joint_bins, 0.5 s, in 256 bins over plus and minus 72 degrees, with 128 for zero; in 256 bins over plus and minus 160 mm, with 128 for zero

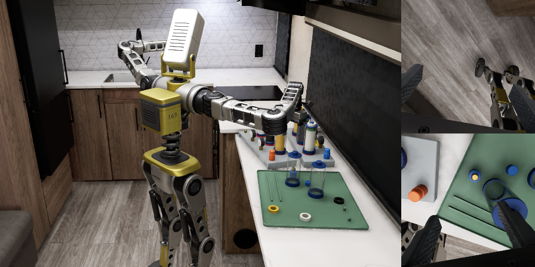R joints 94 92 -84 117 -85 99 32, 323 -417 204, 0 0 -100, -12 -99 0, 72. L joints -7 115 17 107 117 -91 22, 359 395 296, 0 0 -100, 0 -100 0, 110. Torso joints 484. Base. Camera -1020 -1314 862, 62 69 -38, 74 -67 -1

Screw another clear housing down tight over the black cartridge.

133 148 120 128 124 125 84 167 128 128 128 128 128 128 128 255 128 128 128 128
